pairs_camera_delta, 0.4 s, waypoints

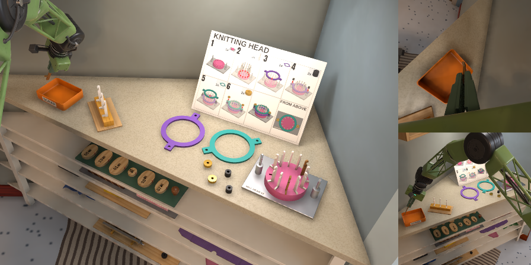R -543 -226 1464, -49 39 78, -39 -90 21, 4. Camera 1004, 5 -71 -70

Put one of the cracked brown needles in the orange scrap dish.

position x=-1 y=+22 z=+1 rotation rx=+0.7 ry=-0.9 rz=-1.2 grip=-4
